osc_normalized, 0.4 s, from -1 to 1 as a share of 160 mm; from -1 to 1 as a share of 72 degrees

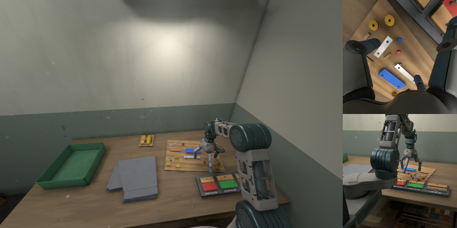R 540 -156 81, -1 0 -100, 11 99 0, 123, tips 0 -72 157, 124 0 138, 0 71 157, -124 0 138. Base. Camera 29 152 772, 85 -10 -52, -12 -99 0

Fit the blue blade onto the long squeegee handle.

[0.471, 0.222, -0.027, 0.001, 0.005, -0.029, -0.54, 0.000, 0.000, 0.000, 0.000, 0.000, 0.000, 0.000, 0.000, 0.000, 0.000, 0.000, 0.000, 0.000, 0.000, 0.000]
